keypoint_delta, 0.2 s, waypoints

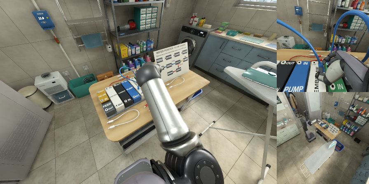R -20 470 594, -66 74 -8, -13 -1 99, 4, tips 15 26 91, 15 48 92, 6 38 53, -8 36 47. Base. Head -28 48. Camera 1374, 0 74 67, 100 0 0

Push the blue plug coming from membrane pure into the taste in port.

R531524501468466505470467496t502518490i504483489m500499501r500500500 B500500500 E500500
